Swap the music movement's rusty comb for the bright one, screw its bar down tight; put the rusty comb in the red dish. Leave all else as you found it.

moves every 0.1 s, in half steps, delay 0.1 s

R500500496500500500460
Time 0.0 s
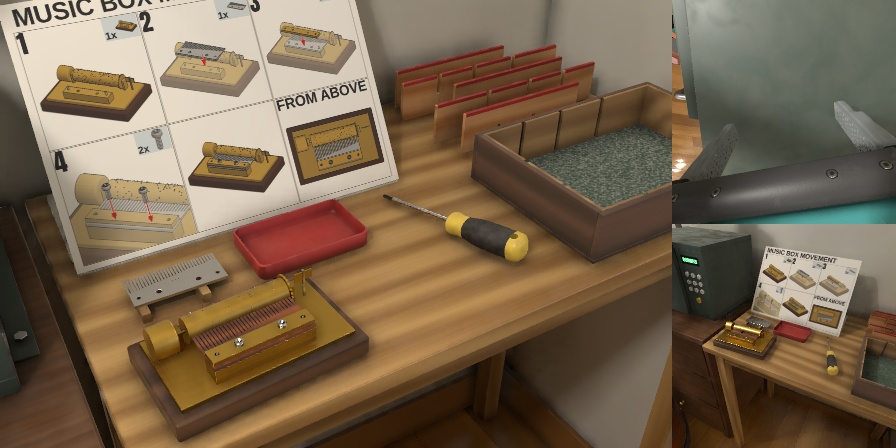C534 R370544378500600500421500561110

R521500496500510500460
R550500497500524500460
R586500494500542500460
R616500495500558500460
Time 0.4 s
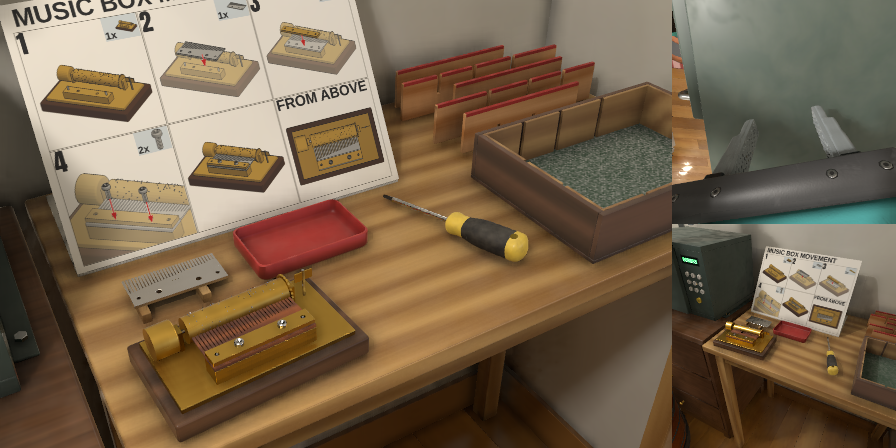C534 R374544378500600500426500567052

R633500493500566500474
R642502494500570500500
R644500495501572498500
R645500493501572498500
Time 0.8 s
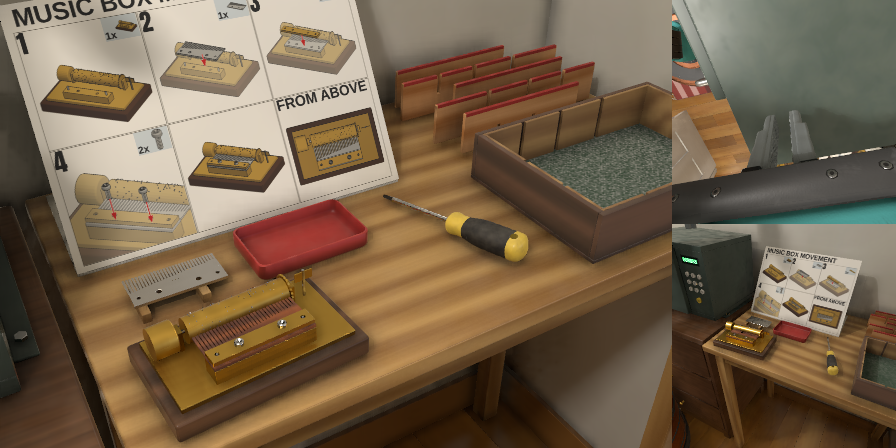C534 R395544377499600500454500589015

R645500493499572497500
R645502493499572497500
R644502495499572497500
R644504495501572498500
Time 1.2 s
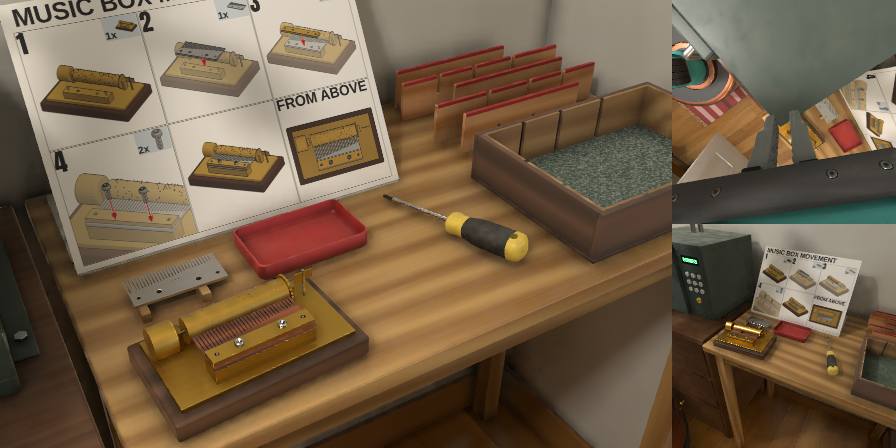C534 R418543377500600500494500600015

R642514494500574500500
R640528493500578500500
R630552494498584499500
R619574494498590499500
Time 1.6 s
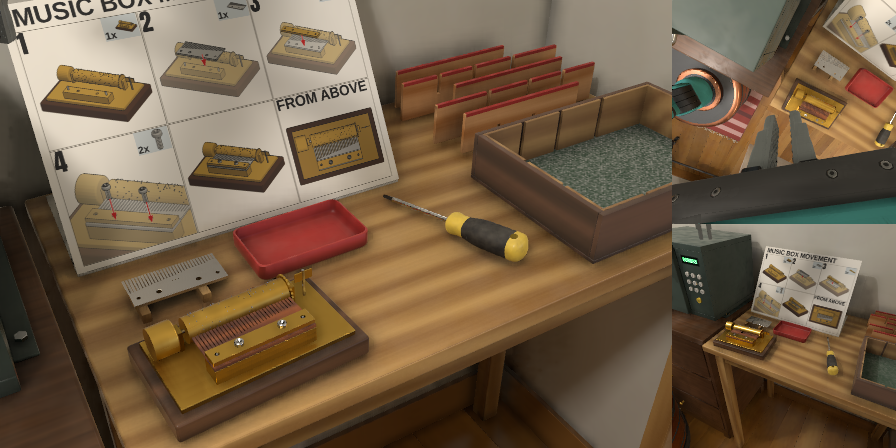C534 R440546376499600501536500593015

R601596496498592499500
R588610495499590497500
R576620495499588497500
R569624496499586497500
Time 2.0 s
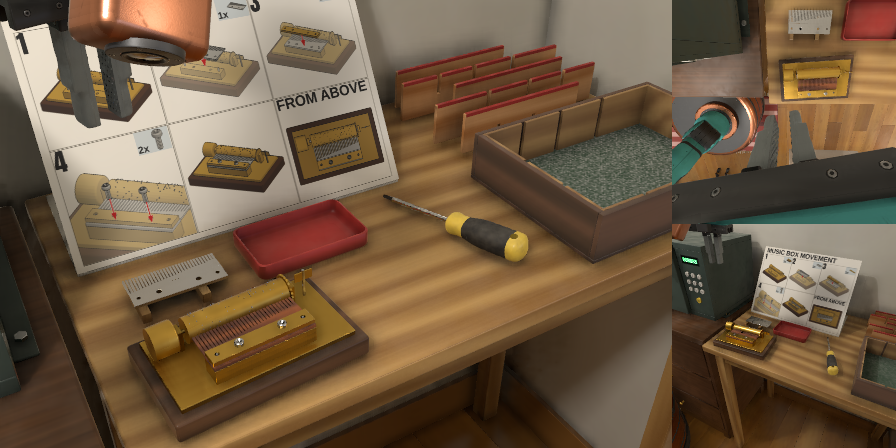C534 R457561376499600500577500564015

R567626495500586500500
R567626495500584500500
R567624495500582500500
R565620496500582500500
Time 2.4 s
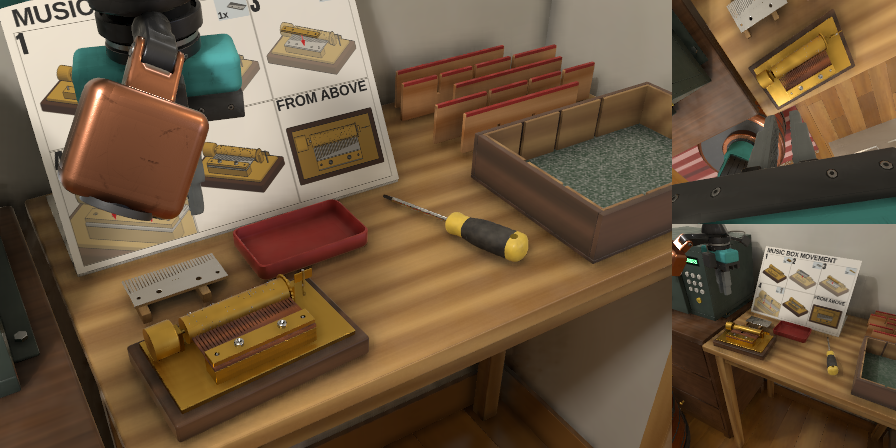C534 R468581376500600500598500520015

R558608496500572500500
R547588495500560500500
R533560496500540500500
R518534497500522500500
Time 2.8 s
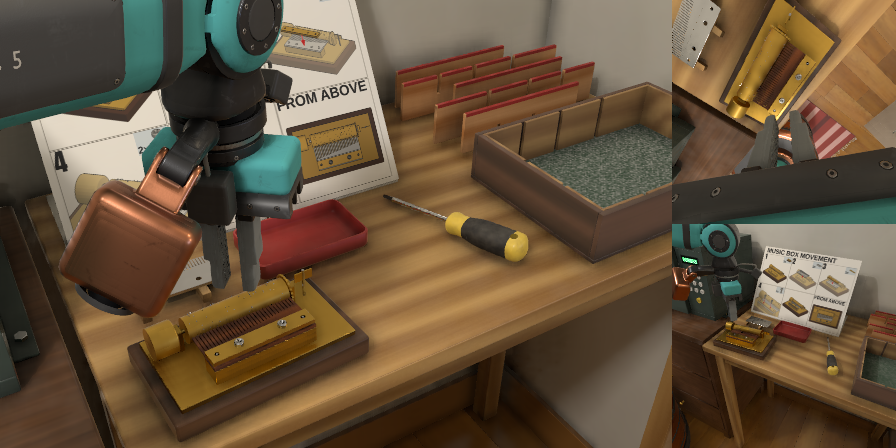C534 R476598376500600500598500480015

hold
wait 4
R500500496
R501500494
hold
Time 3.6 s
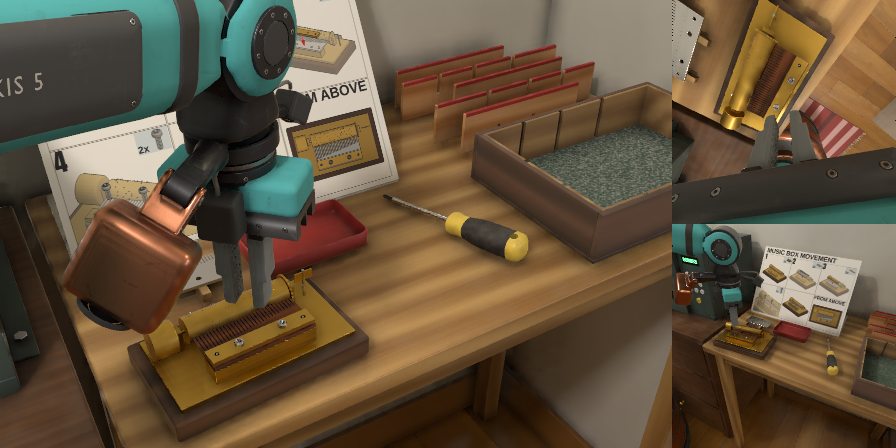C534 R478601375500600500597500474015

hold
hold
R501504498
R497520498
R494536499
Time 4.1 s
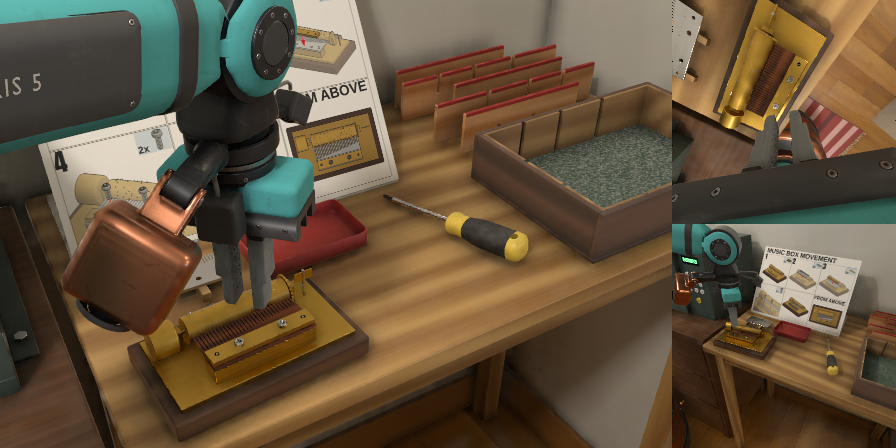C534 R478601375500600500597500474015

R489550499
R488556500
R488554500
R489548499499500497500
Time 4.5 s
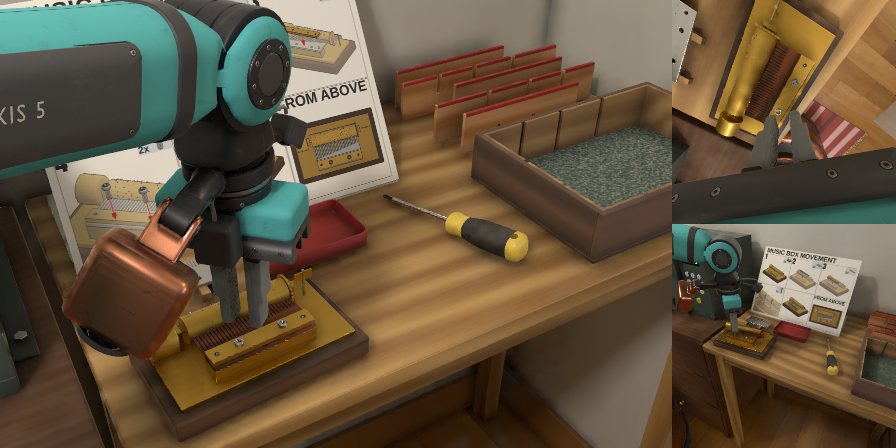C534 R477608375500600500597500474015

R492532498
hold
hold
R501502498
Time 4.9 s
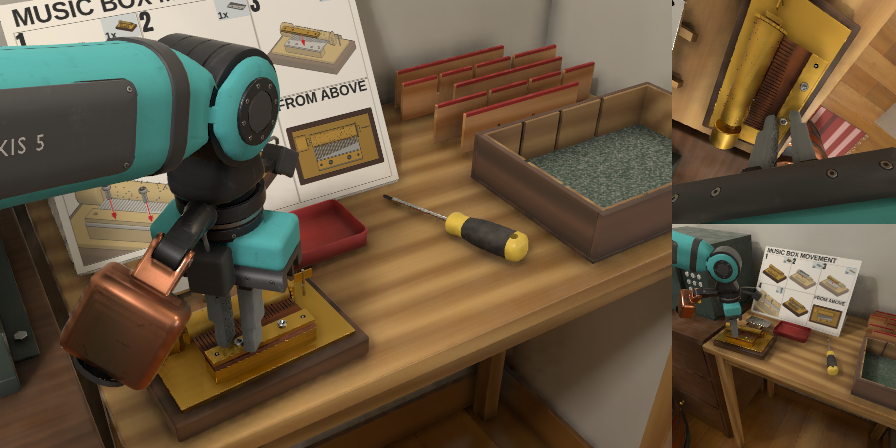C534 R475614376501600500597499474015

hold
hold
R501500498499454502485
R502500497499408502500
R502500497499370502500
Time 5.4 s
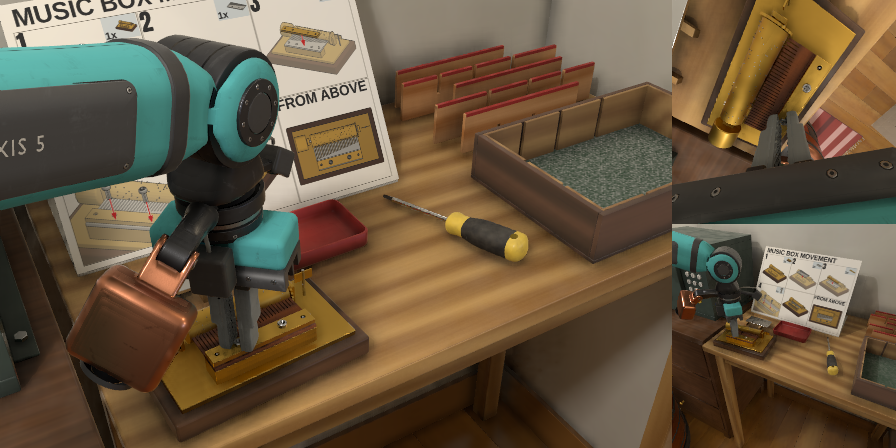C534 R475614376501600500599499485009

R502500497500358500500
R502500497500354500500
R502502497500354500500
R502502497501354498500
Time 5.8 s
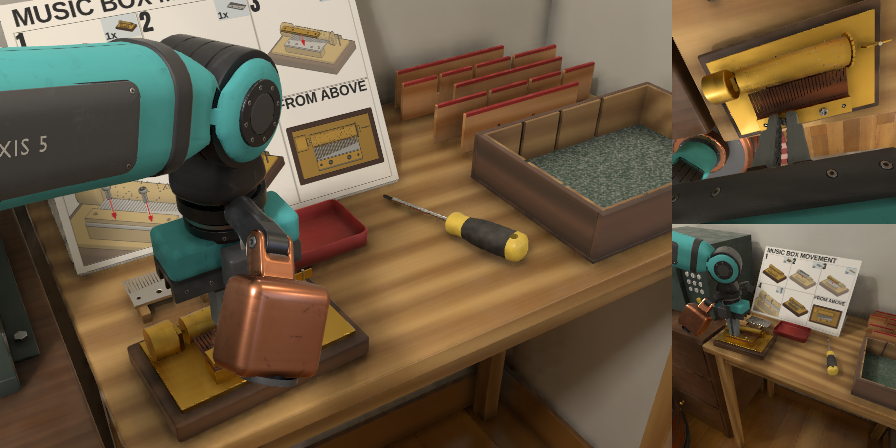C534 R475614376500600500580500560008

R502502497501354498500
R504502498501354498500
R504502498501354498500
R504502498500354500500
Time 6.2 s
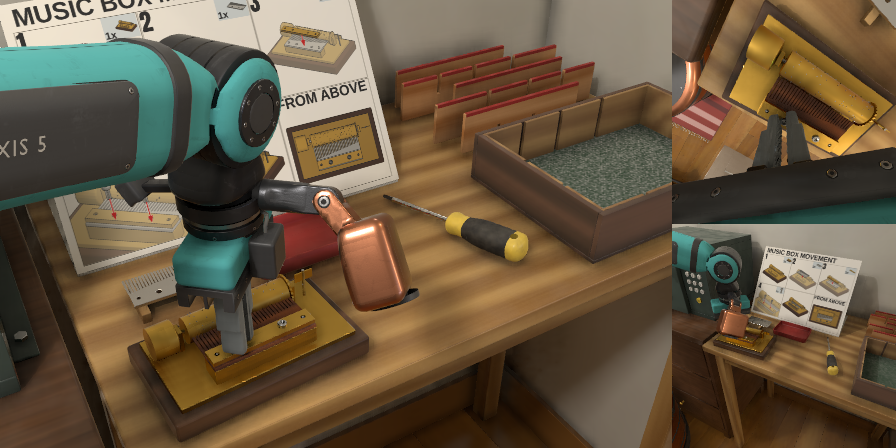C534 R475614376500600500509500600008

R503502499501354498500
R503502499500354500500
R503502499503354499500
R503502499502354501500
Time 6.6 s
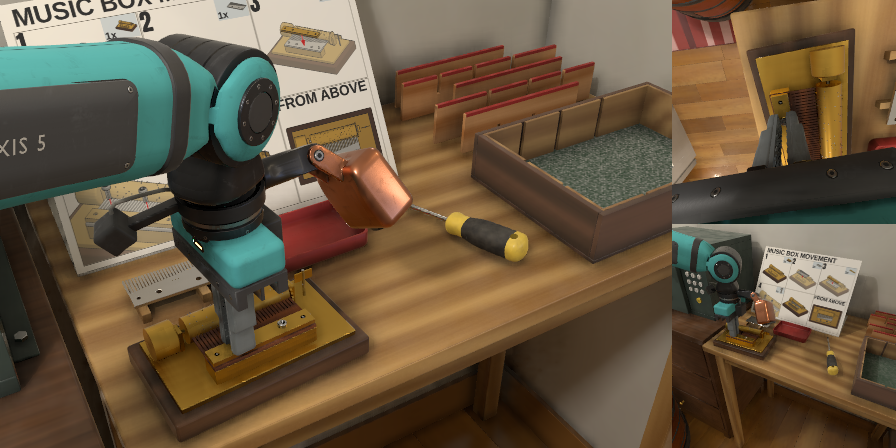C534 R475614375500600499433501574008

R503502499502354501500
R503502499502354501500
R503502499502354501500
R503502499502354501500
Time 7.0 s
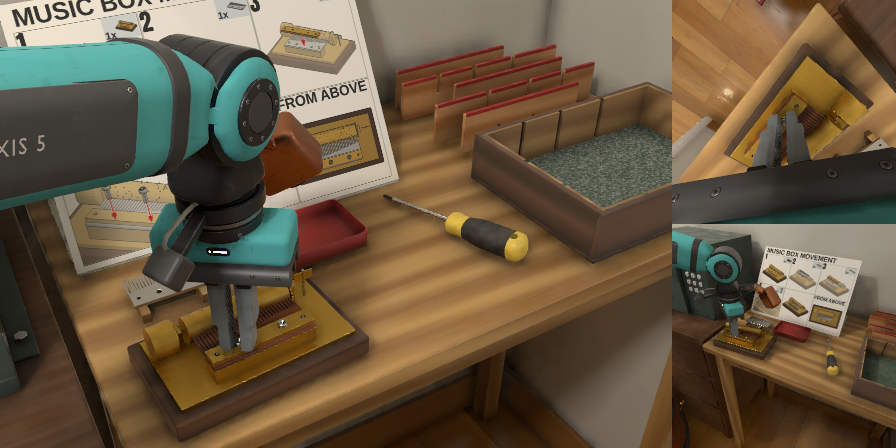C534 R475614375500600499401501510008

R503502499500354500500
R503502499500354500500
R501502498500354500500
R501502498499354502500
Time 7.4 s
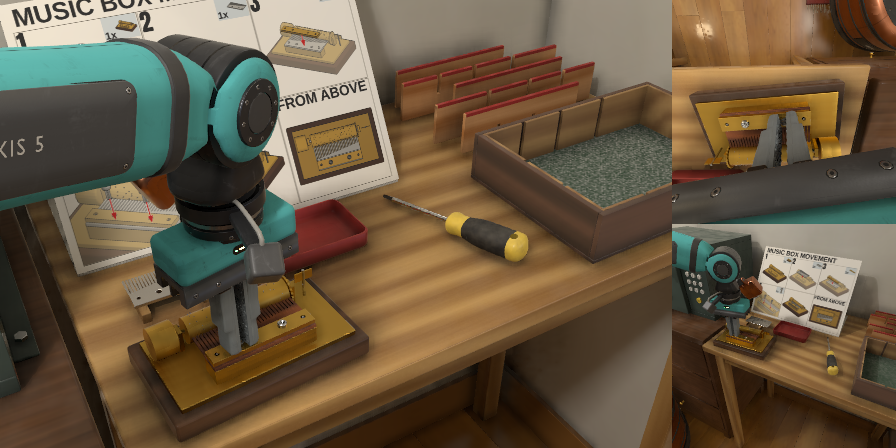C534 R475614375501600500433501426008

R501502498499354502500
R501502498499354502500
R501502498497354501500
R501502498498356499500
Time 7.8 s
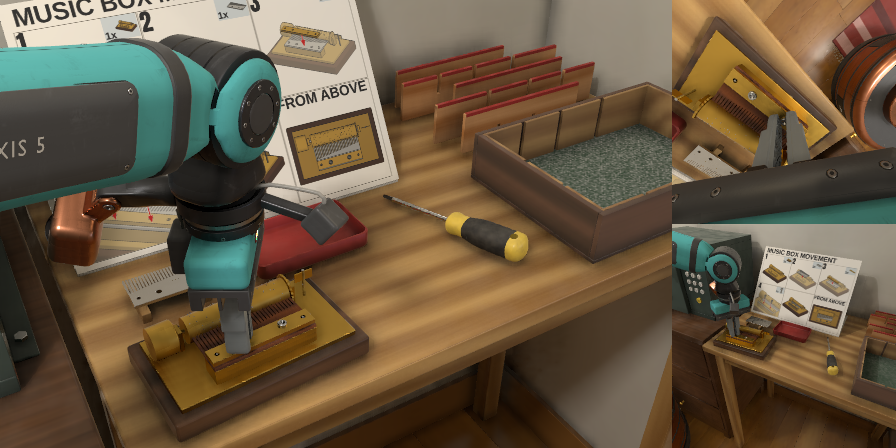C534 R475614376500600500509500400008

R501502498498370499515
R501502498500446500507
R501504498500536500500
R502502497500608500500
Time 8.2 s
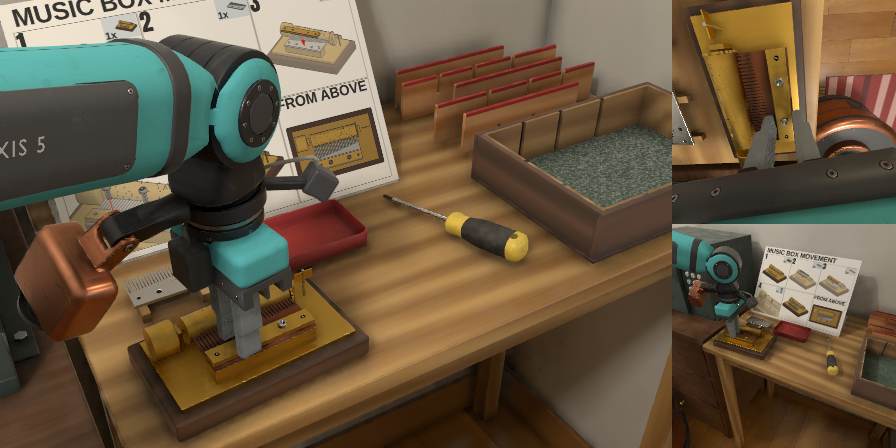C534 R475614376500600500563500422015

R500500496500638500500
R500500496500646500500
R501500498502646501500
R501500498502646501500
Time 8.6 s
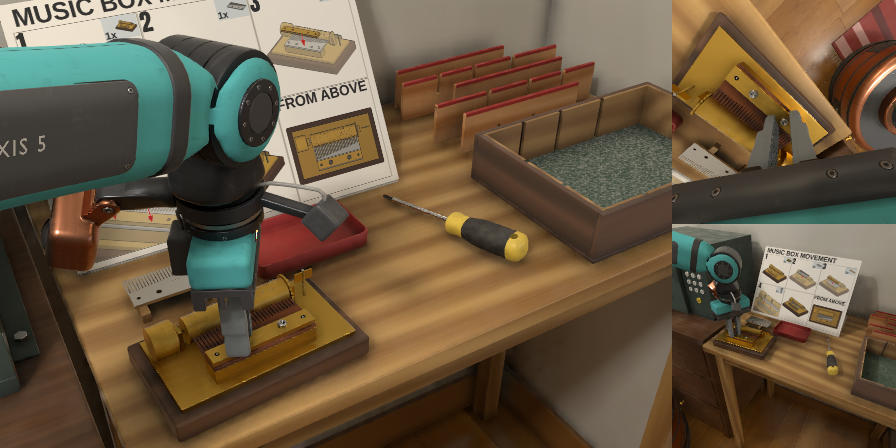C534 R475614376501600499493499400015

R501500498503646499500
R502502497501646498500
R502502497501646498500
R501502498503646499500
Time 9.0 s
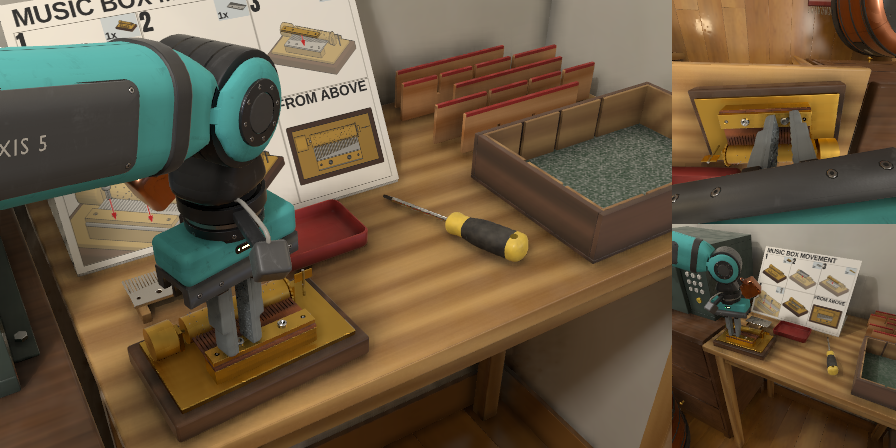C534 R475614376500600499422500438015

R501500498503646499500
R499500497503646499500
R500500496500646500500
R499500497500648500500
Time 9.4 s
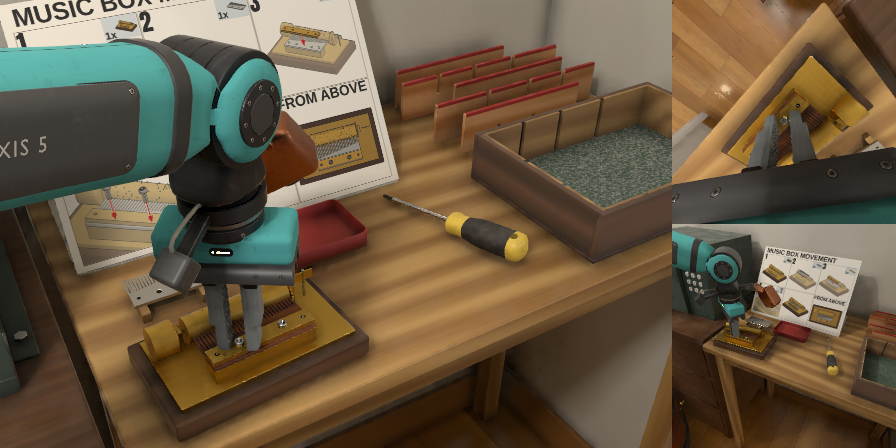C534 R475614376500600500400500506015

R501500498500648500500
R501502498501646498500
R501502498501646498500
R501502498500646500500
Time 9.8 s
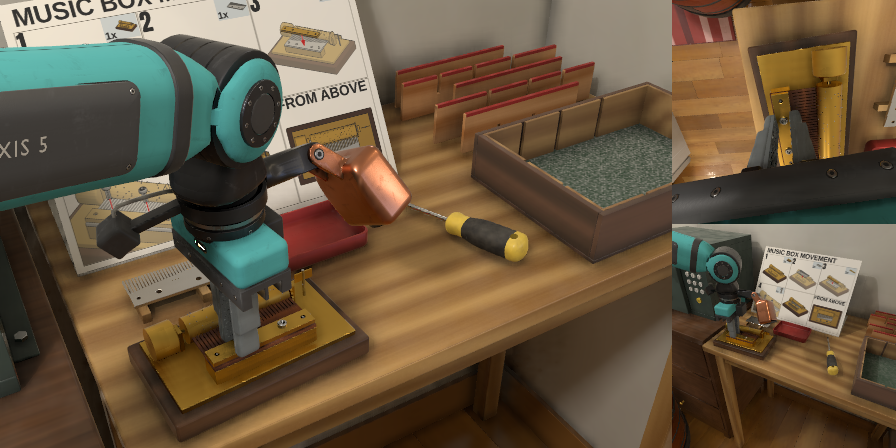C534 R475614376500600500446500584015

R501500498500646500500
R502500497500646500500
R502500497500646500500
R500500496500646500500
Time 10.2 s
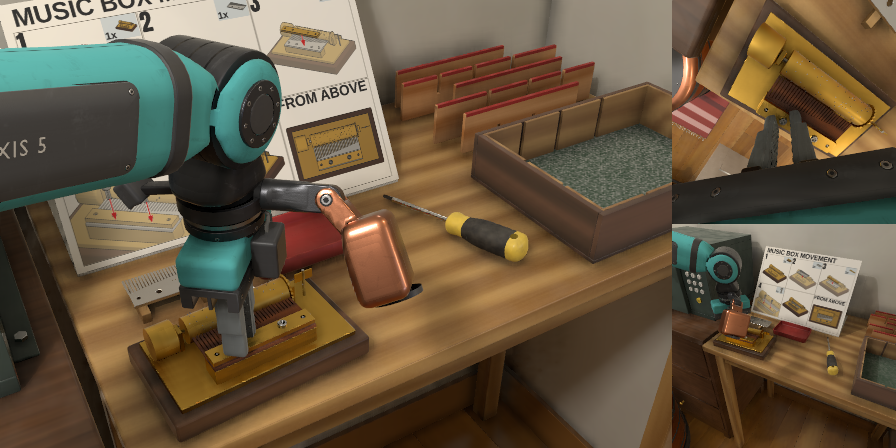C534 R475614376500600500526500597015

R501502498500646500500
R501502498500646500500
R501502498500646500500
R501500498502646501500
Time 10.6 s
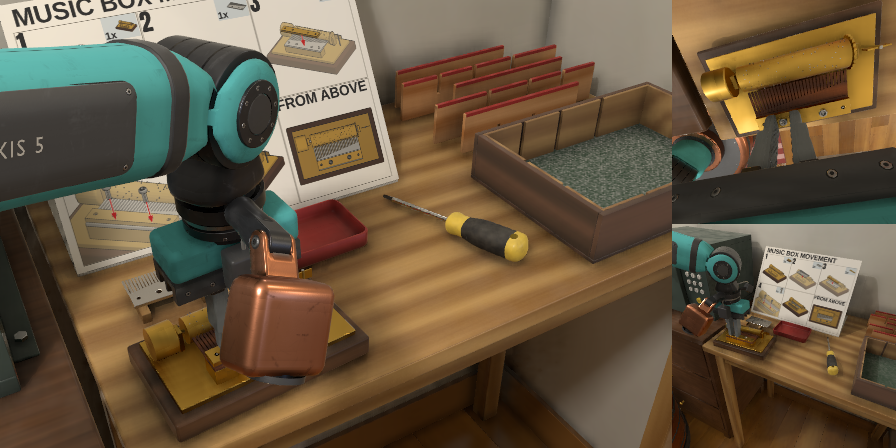C534 R475614376501600500584499555015

R499500497501638503500
R502500497501600503500
R502502497499556502500
hold
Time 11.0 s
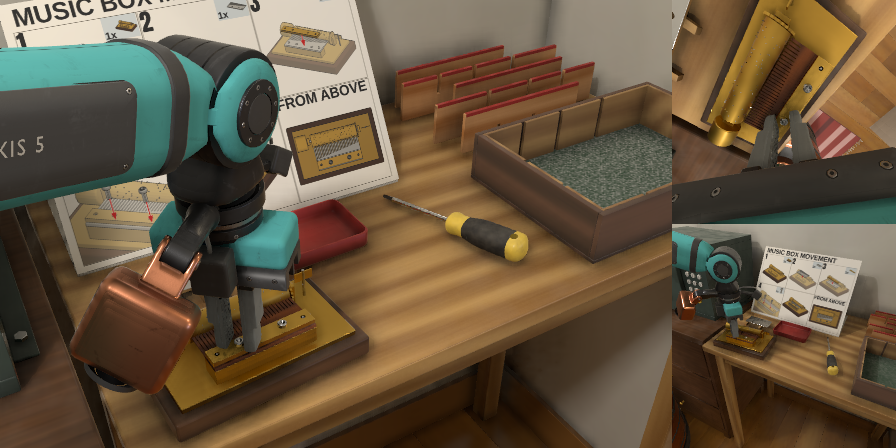C534 R475614376501600500598499481015

hold
hold
hold
R499500497500452500485
R499498497500406500500
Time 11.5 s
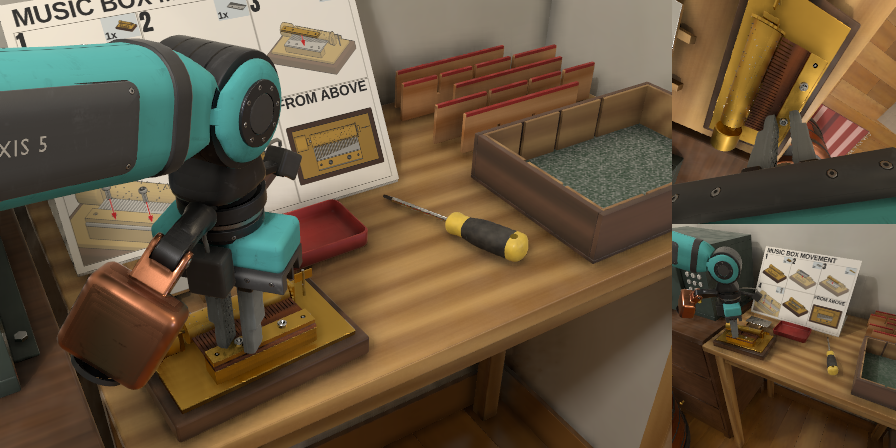C534 R475614376500600500596499472015

R499498497500368500500
R499498497500358500500
R501498498500354500500
R501498498500354500500
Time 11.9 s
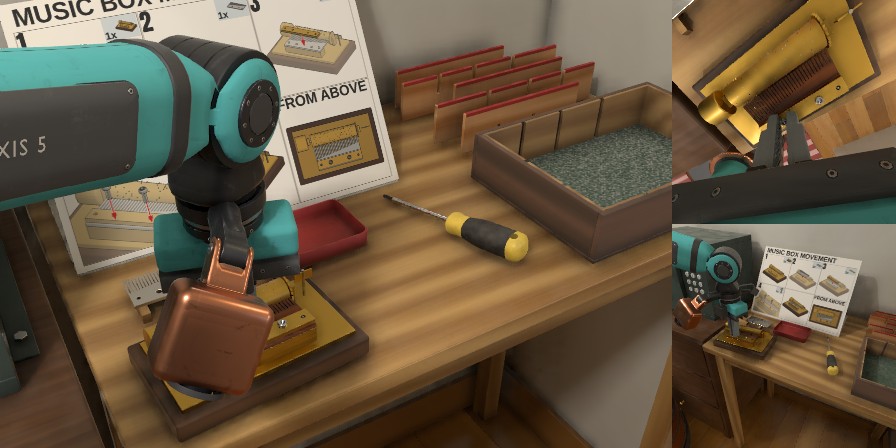C534 R475614376500600500595500531008

R501498498500354500500
R501498498500354500500
R501498498500354500500
R501498498500352500500
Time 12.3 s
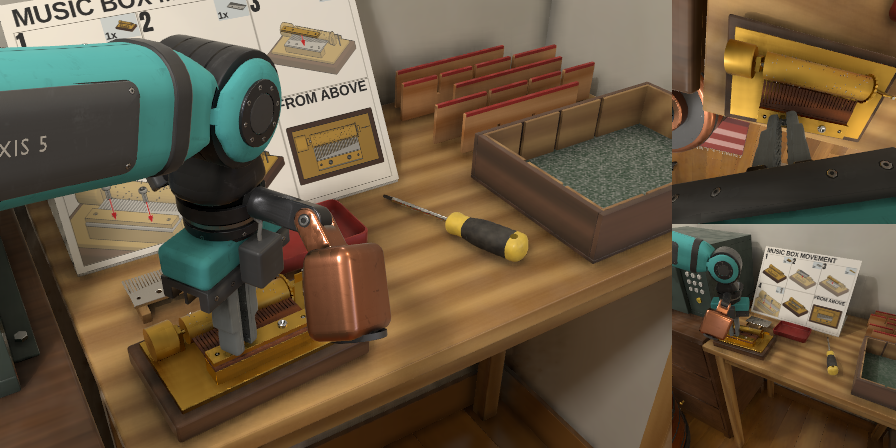C534 R475614376500600499541501591008

R501498498502352501500
R501498498502354501500
R501500498502354501500
R501500498502354501500
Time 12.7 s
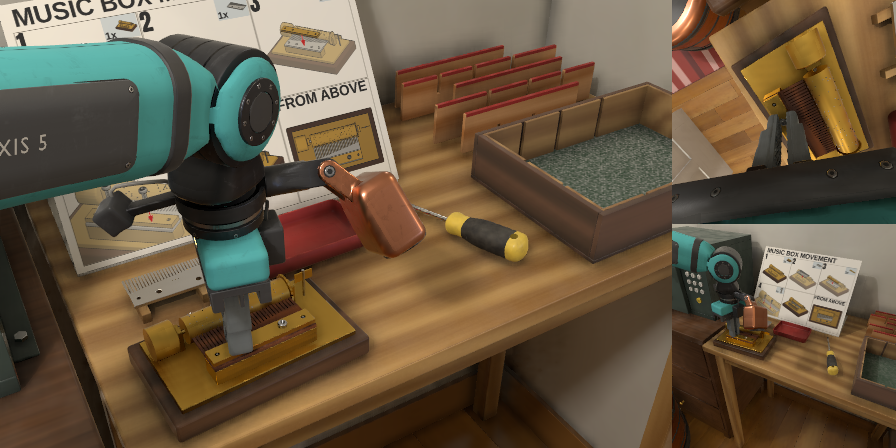C534 R475614375500600499469501595008

R501500498502354501500
R501500498502354501500
R501500498501354503500
R501500498501354503500
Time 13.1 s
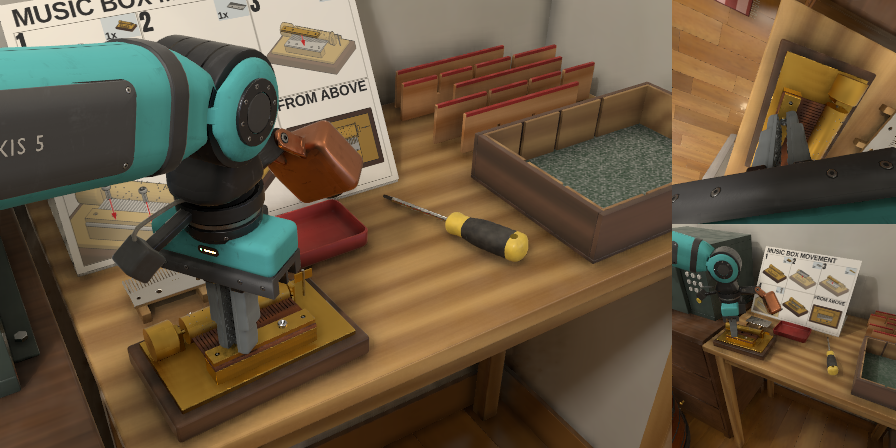C534 R475614375501600499409501541008

R501500498499354502500
R501500498499354502500
R501500498499354502500
R500500500499354502500
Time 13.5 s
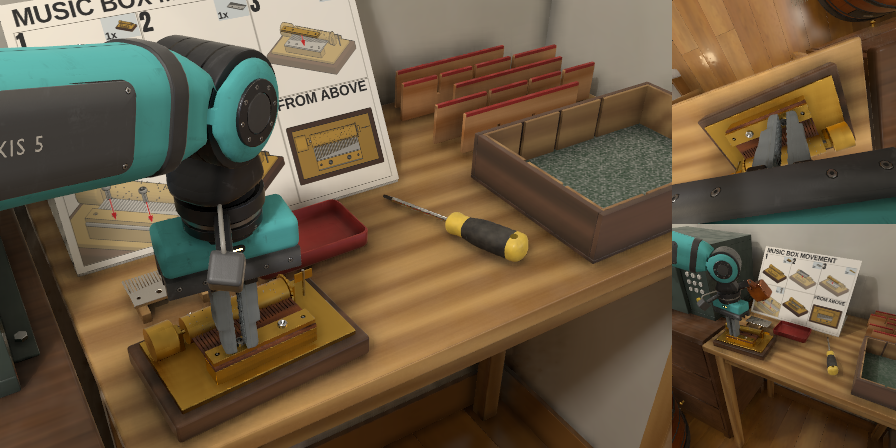C534 R475614375501600500413501451008

R501500498499354502500
R499500497499352502500
R499500497499352502500
R499500497499354502500
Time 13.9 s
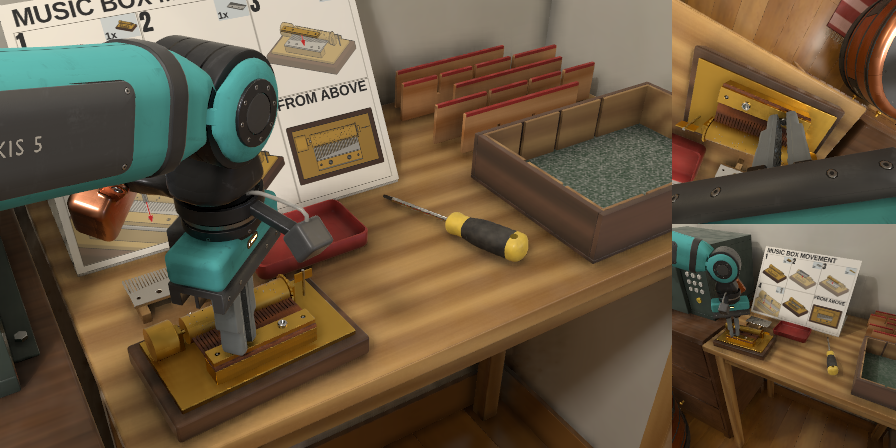C534 R475614375501600500468500405008

R499500497497354501500
R499500497497370501514
R499500497497446501507
R501500498499536502500
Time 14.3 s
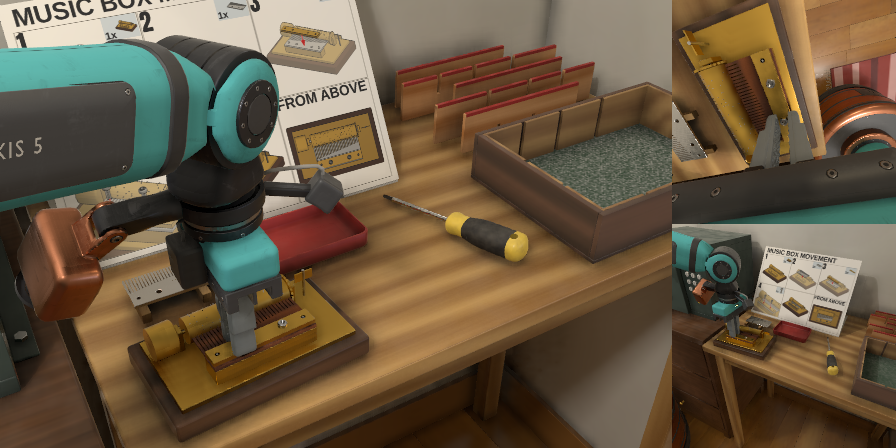C534 R475614376501600501549500413011

R501502498500606500500
R502502497500638500500
R502502497500646500500
R502500497502648501500
